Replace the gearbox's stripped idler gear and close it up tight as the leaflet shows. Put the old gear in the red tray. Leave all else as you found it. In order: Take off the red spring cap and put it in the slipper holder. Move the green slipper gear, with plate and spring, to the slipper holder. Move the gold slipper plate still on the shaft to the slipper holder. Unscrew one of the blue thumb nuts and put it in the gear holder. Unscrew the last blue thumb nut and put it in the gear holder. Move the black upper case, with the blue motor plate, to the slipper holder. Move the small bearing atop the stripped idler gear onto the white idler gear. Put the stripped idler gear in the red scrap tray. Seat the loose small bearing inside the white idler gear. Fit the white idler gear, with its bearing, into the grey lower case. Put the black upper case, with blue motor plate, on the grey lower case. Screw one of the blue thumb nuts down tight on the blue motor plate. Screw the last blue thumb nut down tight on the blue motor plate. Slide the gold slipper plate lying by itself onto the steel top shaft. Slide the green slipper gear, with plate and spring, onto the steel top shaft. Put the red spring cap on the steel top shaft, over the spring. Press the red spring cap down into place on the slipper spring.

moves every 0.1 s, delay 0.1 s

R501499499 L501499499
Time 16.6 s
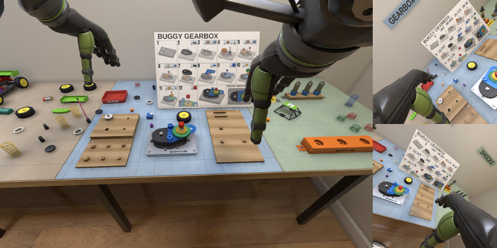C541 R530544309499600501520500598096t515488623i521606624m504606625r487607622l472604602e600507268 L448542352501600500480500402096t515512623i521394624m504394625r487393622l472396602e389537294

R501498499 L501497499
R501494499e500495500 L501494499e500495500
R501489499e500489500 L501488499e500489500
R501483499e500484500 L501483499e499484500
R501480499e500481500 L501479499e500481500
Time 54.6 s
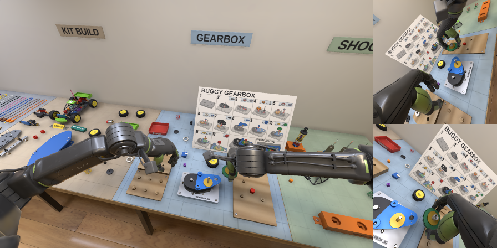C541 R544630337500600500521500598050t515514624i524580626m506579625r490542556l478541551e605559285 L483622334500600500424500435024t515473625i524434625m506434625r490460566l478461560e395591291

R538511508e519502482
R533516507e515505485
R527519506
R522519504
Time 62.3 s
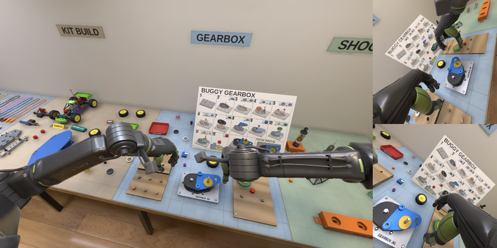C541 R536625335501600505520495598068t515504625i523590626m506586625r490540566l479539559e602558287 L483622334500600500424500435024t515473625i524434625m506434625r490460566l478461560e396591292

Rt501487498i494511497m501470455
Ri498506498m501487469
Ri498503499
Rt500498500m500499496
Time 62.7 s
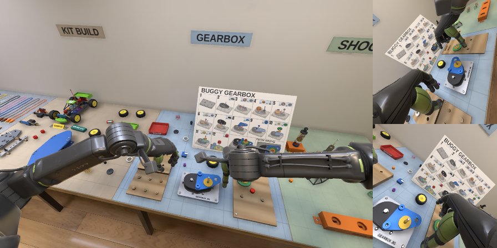C541 R536625335501600505520495598070t515490623i516605624m506544579r490540566l479539559e602558287 L483622334500600500424500435024t515473625i524434625m506434625r490460566l478461560e396591292

hold
Rm500500499
hold
hold
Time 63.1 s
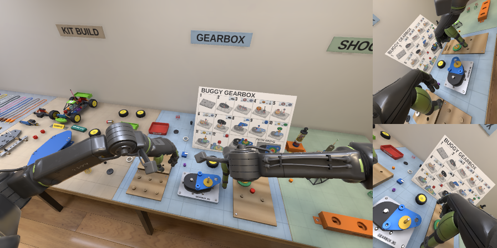C541 R536625335501600505520495598072t515488623i515606623m506544575r490540566l479539559e602558287 L483622334500600500424500435024t515473625i524434625m506434625r490460566l478461560e396591292

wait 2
R497500499t500510501i500484501
R494501498t500512502i500482499
R491502497t500513501i500485495
R489503497t500510496i501486483
R488503497t500510490
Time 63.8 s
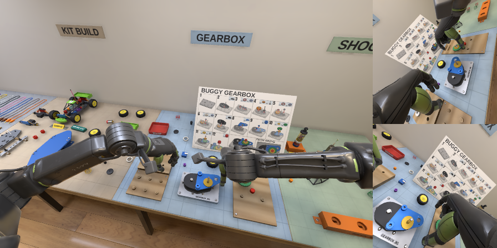C541 R533626335501600505520495598048t515501625i515586621m506544575r490540566l479539559e599559289 L483622334499600500424500435024t515473625i524434625m506434625r490460566l478461560e396591292

R489503496t501512483i500497492
R490503496t500507489i500499498
R489504496t500505492i500499499
R489505497t499501500m500500499r500500499e489502506
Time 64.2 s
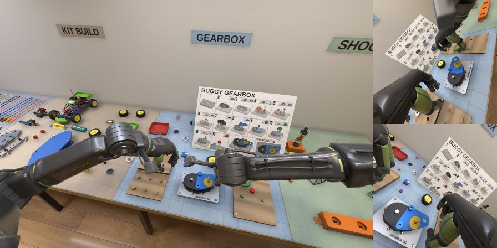C541 R528628334501600505520495598032t516514610i516578609m506544575r490540566l479539559e596561291 L483622334500600500424500435024t515473625i524434625m506434625r490460566l478461560e396591292

R490505497t500504499i501495498m500500497r500500498l500500498
R492506498t500501500i500498500m500500499r500501500l500499500
R494508497t500503498i500497499m500500499r500500499l500500499
R497507498t500500498i499503501m500500502r500500501l500500501
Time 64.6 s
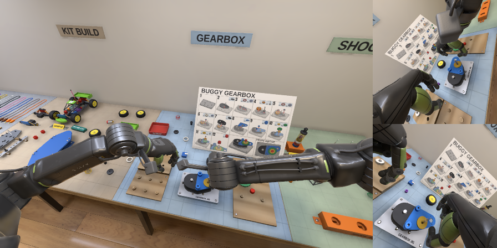C541 R524631333501600505520495598026t516517608i516574607m506544573r490540565l479539558e591563293 L483622334500600500424500435024t515473625i524434625m506434625r490460566l478461560e396592291

R499505498
Rm500500501
R501500499i500501500
hold
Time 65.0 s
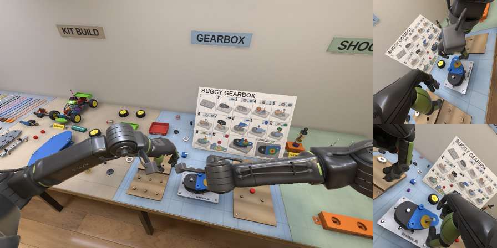C541 R523634333501600505520495598028t516517607i516577608m506544574r490540566l479539559e590565293 L483622334500600500424500435024t515473625i524434625m506434625r490460566l478461560e396592291

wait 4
R501499499
hold
hold
R501503499
R501508498
R500514498
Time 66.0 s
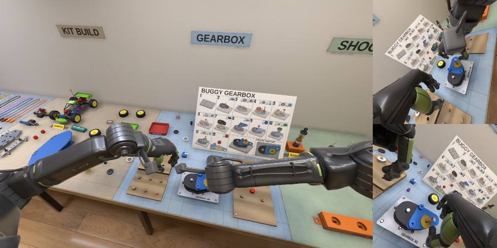C541 R523635333501600505520495598028t516517607i516577608m506544574r490540566l479539559e590565293 L483622334500600500424500435024t515473625i524434625m506434625r490460566l478461560e396592291

R500517498
R500516498
R500513499e496506501
R501509499
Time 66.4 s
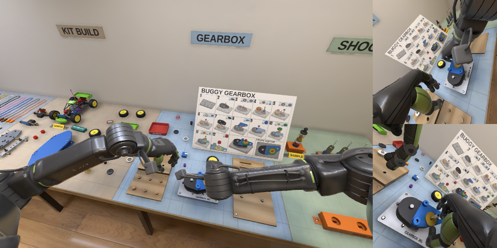C541 R523642332501600505520495598028t516517607i516577608m506544574r490540566l479539559e589570293 L483622334500600500424500435024t515473625i524434625m506434625r490460566l478461560e396592291

R501506499
hold
hold
hold
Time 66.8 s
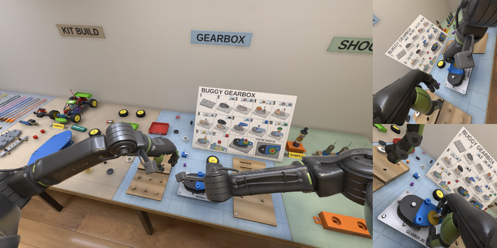C541 R523644332501600505520495598028t516517607i516577608m506544574r490540566l479539559e589571293 L483622334500600500424500435024t515473625i524434625m506434625r490460566l478461560e396591292

Rt501505500i501495500
hold
Ri501495500
Rt500502500i500495500
hold
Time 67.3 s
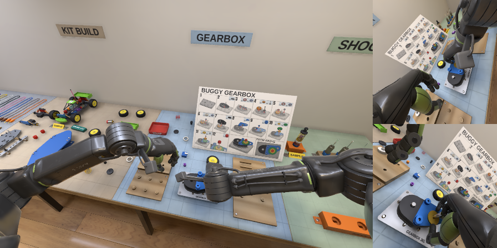C541 R523644332501600505520495598020t517522607i517571608m506544574r490540566l479539559e589571293 L483622334500600500424500435024t515473625i524434625m506434625r490460566l478461560e396591292

Rt500501500
hold
Rt500501499i500497499m500500499r500500499
Rt501503499i501496499m500500497r500500497l500500498
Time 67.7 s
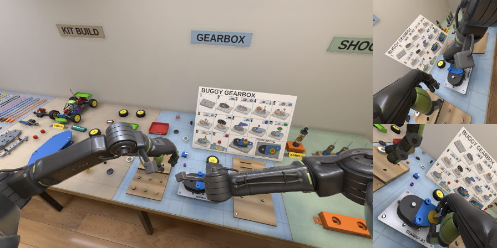C541 R523644332501600505520495598018t516523606i517569608m506544574r490540566l479539559e589571293 L483622334500600500424500435024t515473625i524434625m506434625r490460566l478461560e396591292

Rt500502499m500500497l501500497
Rt500503499m500500497r500500497
Rt500503499i501495499m500500497r500500497l501501498
Rm500500497r500500497l500500498
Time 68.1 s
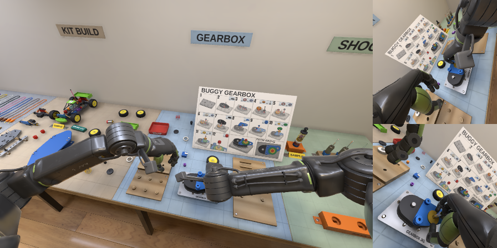C541 R523644332501600505520495598017t517524607i517569608m506544570r490540562l479539556e589571293 L483622334500600500424500435024t515473625i524434625m506434625r490460566l478461560e396591292

Rm500500497r500500497l500500498
hold
Rt500502499i500496498m500500498r500501499l500501499
Rm500500499
hold
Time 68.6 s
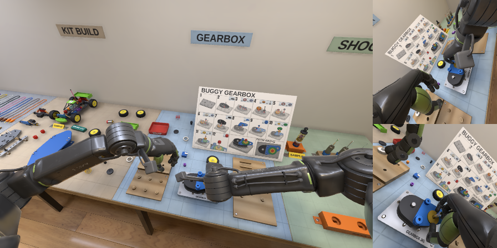C541 R523644332501600505520495598017t517523607i517568608m506544567r491540559l479540554e589571293 L483622334500600500424500435024t515473625i524434625m506434625r490460566l478461560e396591292

Rm500500501r499501501l500500501
R500498499
R500494499
R501490499
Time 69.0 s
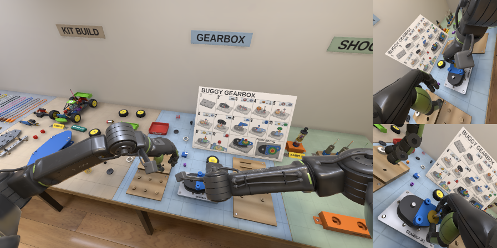C541 R523644332501600505520495598017t517524607i517569608m506544567r490541560l478540555e589571293 L483622334500600500424500435024t515473625i524434625m506434625r490460566l478461560e396591292

R501487499r500500499l501500499
R501484499t499502499
R501480499
R503480499e504486500
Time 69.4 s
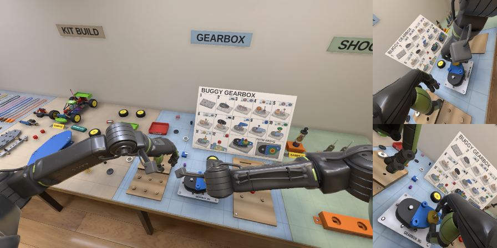C541 R523638332501600505520495598017t517524607i517569608m506544567r490541560l479540554e589568293 L483622334500600500424500435024t515473625i524434625m506434625r490460566l478461560e396591292

R507483500
R515490500
R524497501
R534502501
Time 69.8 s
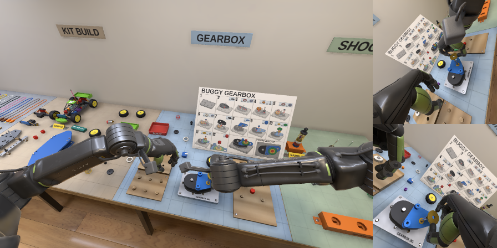C541 R529633333501600505520495598017t517524607i517569608m506544567r490541559l479540554e596564291 L483622334500600500424500435024t515473625i524434625m506434625r490460566l478461560e396592291

R544504502e531496479
R549506502m500500499e533495475
R552505503r500501499e534495471
R551506503e531497470
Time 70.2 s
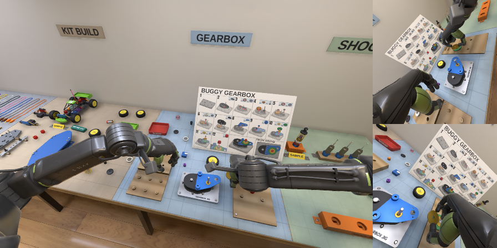C541 R546635334501600505520495598017t517524607i517569608m506544567r490541559l479540554e606562283 L483622334500600500424500435024t515473625i524434625m506434625r490460566l478461560e395592291

R550508503e527497471
R544511503e521500475
R536515502e515505480
R530519501e509508486
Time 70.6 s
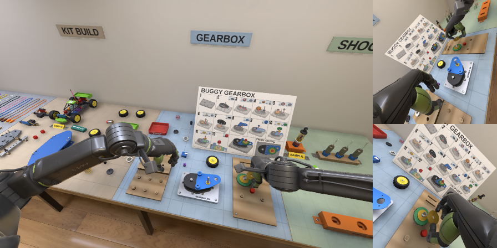C541 R566639336501600505520495598017t517524607i517569608m506544566r490542559l479540554e618561271 L483622334499600500424500435024t515473625i524434625m506434625r490460566l478461560e395591292

R524522501e505509491
R519522501e503509494
R514521500e501511496
R510516499e500509498
